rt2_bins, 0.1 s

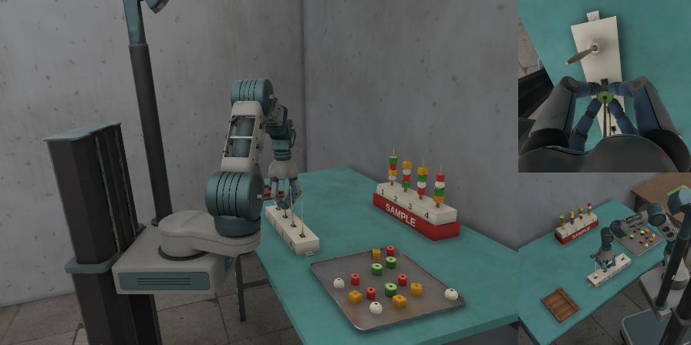R 315 346 100, 0 0 -100, 83 -56 0, 24, tips 0 -21 156, 21 0 157, 0 22 157, -21 0 157. Base. Camera 354 -828 574, -10 95 -29, 99 9 -6

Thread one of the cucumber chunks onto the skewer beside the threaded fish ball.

0 128 128 127 128 128 128 240 128 125 129 131 128 130 128 130 129 125 128 129 128 128 128
